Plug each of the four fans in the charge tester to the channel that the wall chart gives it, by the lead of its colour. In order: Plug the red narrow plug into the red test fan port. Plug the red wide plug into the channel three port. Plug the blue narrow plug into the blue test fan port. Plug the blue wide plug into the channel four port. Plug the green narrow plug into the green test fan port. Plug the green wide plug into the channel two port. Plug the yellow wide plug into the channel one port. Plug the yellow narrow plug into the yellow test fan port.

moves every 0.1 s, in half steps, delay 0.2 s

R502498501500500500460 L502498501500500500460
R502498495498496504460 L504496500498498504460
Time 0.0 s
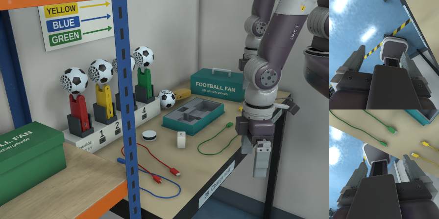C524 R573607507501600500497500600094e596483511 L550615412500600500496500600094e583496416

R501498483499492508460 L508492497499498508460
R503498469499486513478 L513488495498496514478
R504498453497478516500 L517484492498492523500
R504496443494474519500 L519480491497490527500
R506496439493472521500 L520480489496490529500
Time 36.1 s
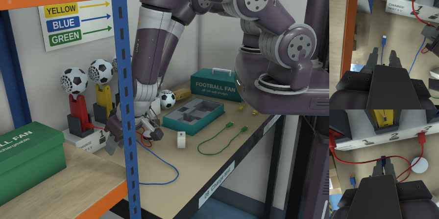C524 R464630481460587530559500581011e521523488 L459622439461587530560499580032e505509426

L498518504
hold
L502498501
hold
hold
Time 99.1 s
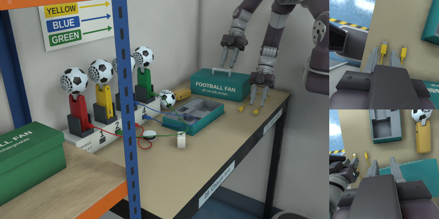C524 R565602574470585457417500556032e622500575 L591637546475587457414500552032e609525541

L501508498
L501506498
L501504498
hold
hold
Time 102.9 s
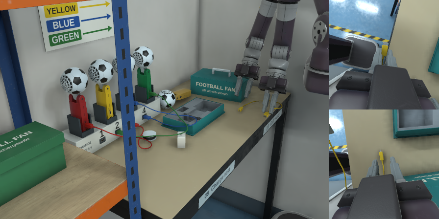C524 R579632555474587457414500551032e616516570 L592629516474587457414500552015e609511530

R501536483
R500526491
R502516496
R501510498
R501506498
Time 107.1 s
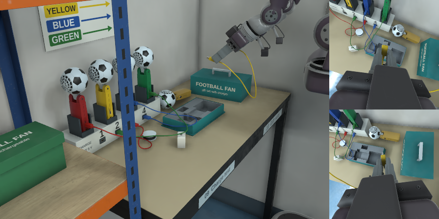C524 R569578560434571524534500594011e650482546 L539575517435568535548500588015e603475479

R502490505501516498500 L488492501502514501500
hold
R501498503500502500500
L502498501
hold
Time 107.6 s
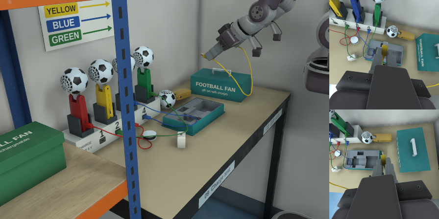C524 R568576561439572532546499589011e649480544 L536574517440567543558500581015e600474477

hold
hold
hold
L504498502
hold
hold
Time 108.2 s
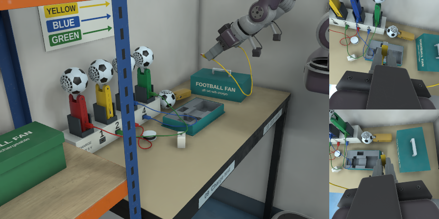C524 R568576562439572532546499589011e649480544 L536574517440567543558500581015e600474477

hold
B501502500
B503508500
B507518500
B511530500
B515540500
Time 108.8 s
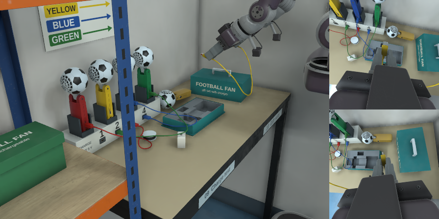C524 R568576561439572532546500589011e647480543 L535574517439567543558500581015e599474477

B518549501
B521556501
B523560501
B524562500
B524563500
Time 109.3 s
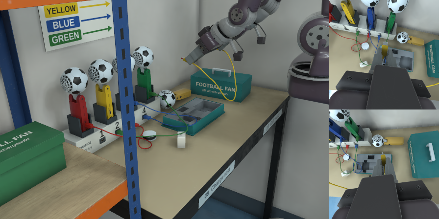C524 R545576546439572532546499589011e622480527 L512574501440567543558500582015e574474460

B523562500
B521558501
B519552501
B517544500
B513534500
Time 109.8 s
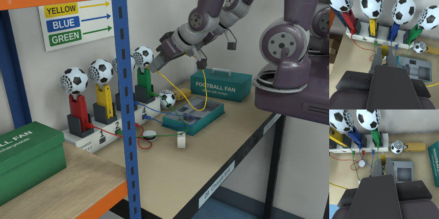C524 R518576529439572532546499589011e599480512 L486574484440567543558500582015e551474445

R507498503 B509523500
B505512500
hold
hold
hold
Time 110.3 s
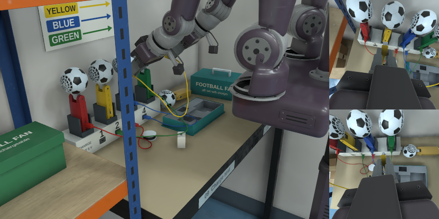C524 R504576519439572532546499589011e585480502 L471574474440567543558500582015e537474435

hold
hold
hold
hold
hold
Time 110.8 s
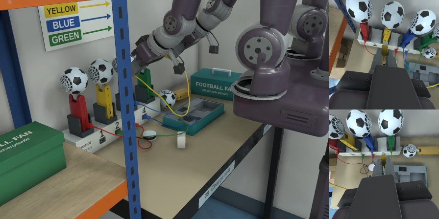C524 R504576519439572532546499589011e584480502 L472574475440567543558500582015e536474435

Re508508501 L494516499499500497500e488516501
R499500497 L481540498496500494500e466524513
R486512492499500497500 L469566497493500490500e434536525
R473526483496500494500 L460584497492500490500e411546532
R453548472493500490500 L454600495491500487500e402560532
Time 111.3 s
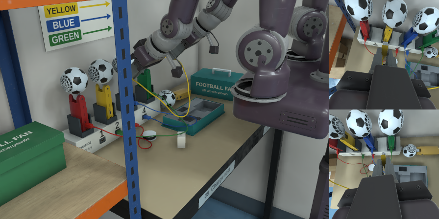C524 R504576519439572532546499589011e585482502 L470578474441569542558499581015e533477437

R437560460492498488500e453516492 L456604495489500486500e403568531
R430568455491498485500e398542482 L460606497489500486500e446542517
R428570454491500485500e434520490 L466606498489500486500e422580526
R433568454492500488500 L476608500490500489500
R436562458492498490500 L486608502490500489500
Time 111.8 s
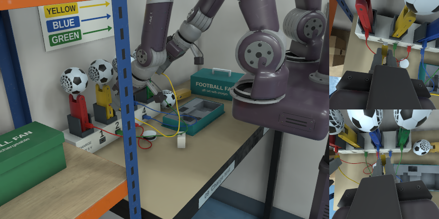C524 R490591510448581528546499589011e562492498 L457606474451580535558500581015e506497445

R451548467493498490500 L493592506493500490500
R470528480495498496500 L497572507494500493500
R487510490 L499548506
L500530504
R504498500500500500500 L501514503
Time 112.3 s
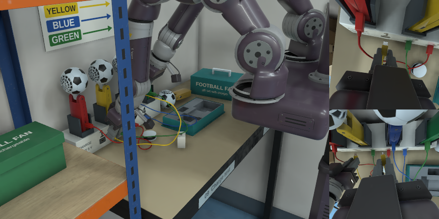C524 R477604502456587523546500589011e549501495 L453630475459586530558500581015e494513450

hold
hold
R502498501
hold
hold
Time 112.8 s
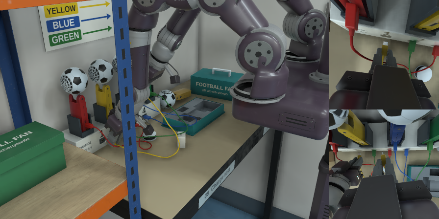C524 R476604502456587523546500589011e548502494 L453634475459586529558500581015e493517452

hold
R504498502
R505498502
hold
R504498502
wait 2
L499498502
L497498503
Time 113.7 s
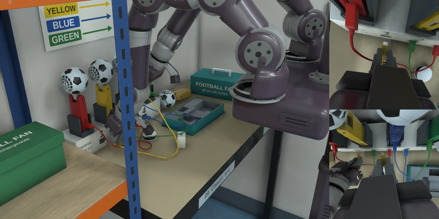C524 R477604502456587523546500589011e548501495 L453634475459586529558500581015e493517452

L494500504
L493500506
L493498506
L492496507
L492496507
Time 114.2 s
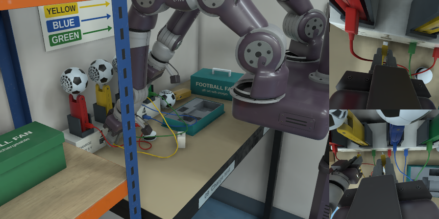C524 R476604502456587523546500589011e548501495 L451634476459586529558500581015e492518452

L493498506
L495498506
L492496507500500500500
L490496508
L486498511
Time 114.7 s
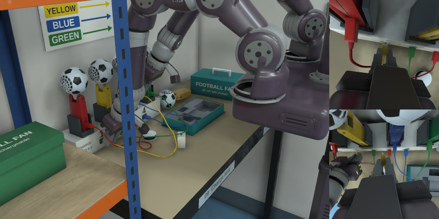C524 R477604502456587523546500589011e548501495 L449634477459587529558500581015e492518452

L485498513
L484498515
L482498516
L483496514
L479496517
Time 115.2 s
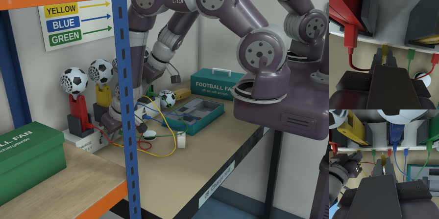C524 R477604502455586523546500589011e548502495 L447634478461587528558500581015e491519453

L477496518
L498500504500500500500
L498498504503500503500
hold
hold
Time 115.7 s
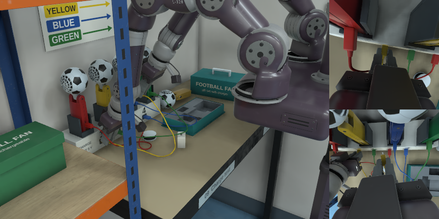C524 R477604502456587523546500589011e548502495 L447634478462588528558500581015e491518453

hold
hold
L502498501500500500500
hold
hold
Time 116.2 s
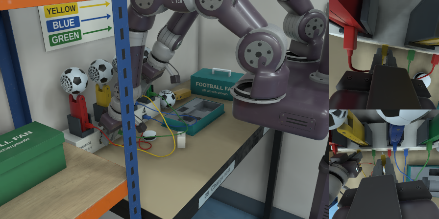C524 R477604502456587523546500589011e548502495 L447634478461588528558500581015e491518453

hold
hold
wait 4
L502496501499500502517
L499496502501500503500
L498496504503500503500
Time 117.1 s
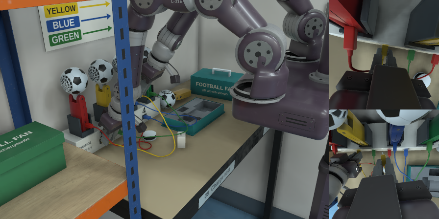C524 R477604502456587523546500589011e548501495 L447634478461588528558500581015e491518453

hold
hold
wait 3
L505490498
L512476492
L524458485
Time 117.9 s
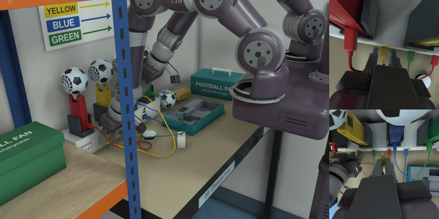C524 R476604502456587523546500589011e548501495 L447634479460587529558500581032e492518453

L535440476
L544428471499500502500
L548424467
R500500491 L548426458500500500500
R494502475500504500500 L538430445
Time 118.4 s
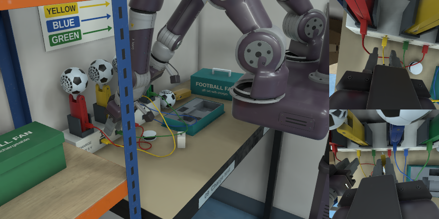C524 R477604502456587523546500589011e548501495 L456618472459586529558501581032e500502448

R486508454500508500500 L523442429502500501500
R476514432499510502500 L506458415
R466526430499512502500 L490474412
R457542445499514502500 L481486417
R456548476499512502500 L480492432
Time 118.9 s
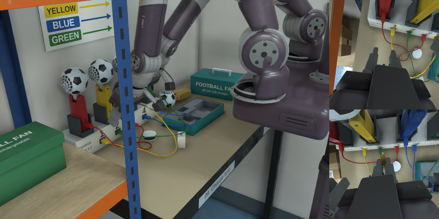C524 R471608489458587527553499585011e544509486 L460605453458586530558500581032e506490433

R463540505499508502500 L487494452
R471526520 L493496473499500502500
R478512521
R486504516
hold
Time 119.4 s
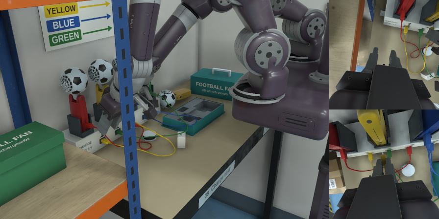C524 R462618488460587529558500581011e538521484 L456604442458586530559500581032e505489425

hold
hold
R501496503
R496496505
R493496506
R493496506
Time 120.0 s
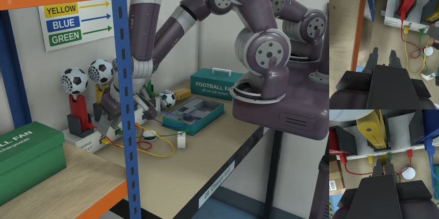C524 R461618490459587529558500582011e537523485 L456604442458586530558500581032e505489425

R495496506
R495496506
R495496506
R495496506
R495496506
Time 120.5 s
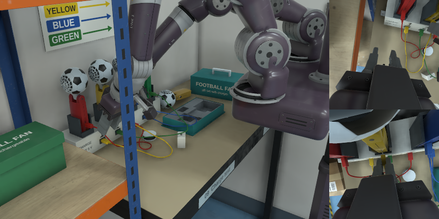C524 R458617491459587529558500582011e536524486 L456604442458586530559500581032e505489425

R494496508
R491496509 L502498501
R488496512
R484496515
R479496517
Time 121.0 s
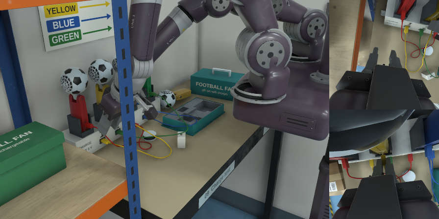C524 R457617491460587528558500582011e535525487 L457604441458585530558500581032e505489425

R498500504499500502500
R498498504503500503500
R498500504503500503500
hold
hold
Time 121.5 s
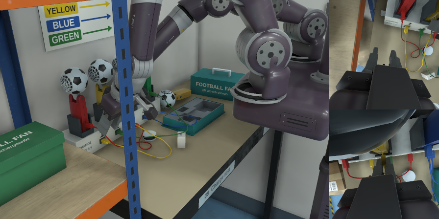C524 R458617491460587528557500582011e535525487 L456604442458586530559500581032e504489425

hold
R501498503501502503500
R504498500
R507498499
R511498496
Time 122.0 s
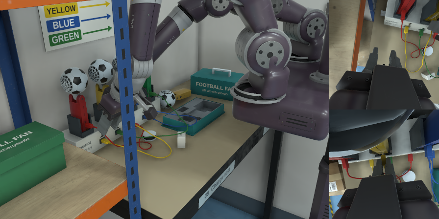C524 R457617491460587528558500582011e535525487 L456604442458586530559500581032e505489425

hold
hold
hold
hold
hold
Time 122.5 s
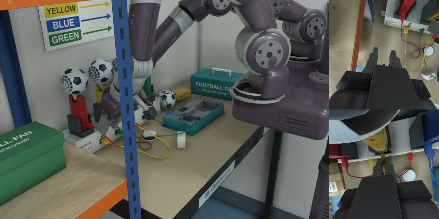C524 R458617491459587529558500581011e536524486 L456604442458586530559500581032e505489425

hold
R503498499
R503498497
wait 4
R500500504
R498500505
R496500505
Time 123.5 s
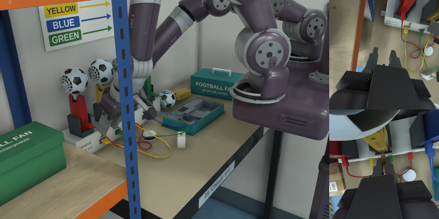C524 R459617490459587529558500581011e536524486 L456604442458586530559500581032e505489425

R496498505
R495496506502500501500
R494496508
R491496511
R488496512
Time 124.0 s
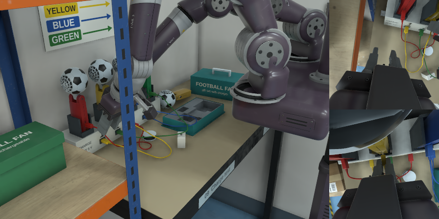C524 R457618491460587529558499581011e535526487 L457604442458586530558500581032e505489425

R484496515
R484498515
R484498515
R482498516
R499500502500500500500
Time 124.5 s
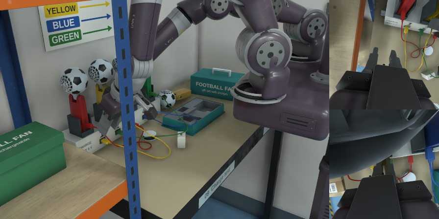C524 R456617492461587529558500581011e534527488 L457604442458585530558500581032e505489425

R498500504501500503500
hold
hold
hold
hold
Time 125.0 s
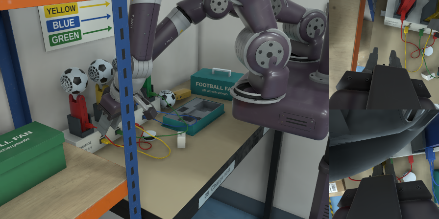C524 R456618492461587528558500582011e535526487 L456604442458586530559500581032e504489425

R501498503500500500500
hold
hold
hold
hold
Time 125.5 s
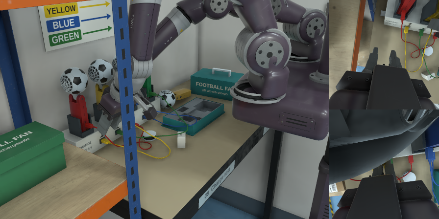C524 R456618492461588528558500582011e535526487 L456604442458586530559500581032e505489425

R502498501
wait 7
R502498501500500500521
R501498503501500503500
R500498504502500505500
R501498503
hold
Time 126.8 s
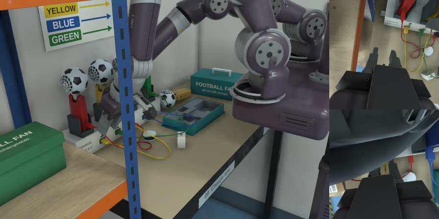C524 R456618492460587528558500581032e535526487 L456604442458586530559500581032e505489425

hold
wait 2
R504494500
R511482496
R521468488
R535452476
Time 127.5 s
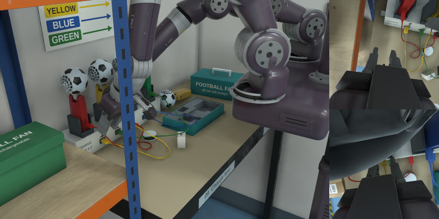C524 R456617493459586529558500581032e535525487 L456604442458586530559500581032e505489425

R548444467
R561442462
R568444461
R568450465
R563456472500502500500
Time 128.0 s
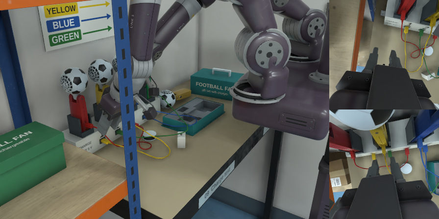C524 R465606486458586529558500582032e542512484 L456604442458586530559500581032e505489425

R548468480
R533480486
R516490494
R507494499
hold
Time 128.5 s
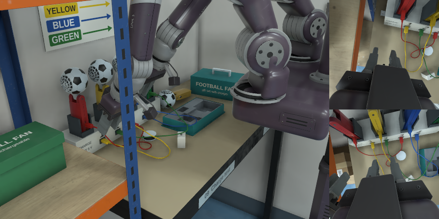C524 R478596479458586530558501581032e552500481 L457604442458586530559500581032e504489425

hold
hold
hold
hold
hold
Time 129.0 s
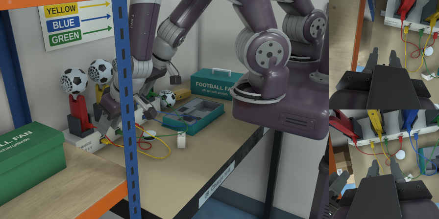C524 R479595479458586530558500581032e552499481 L456604442458586530559500581032e505489425

hold
hold
hold
hold
hold
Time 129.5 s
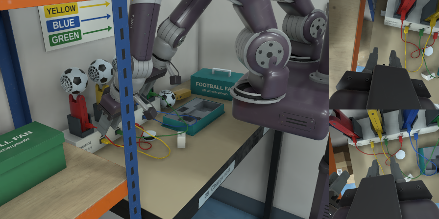C524 R479595479458586530558500581032e552499481 L456604442458586530559500581032e505489425

done
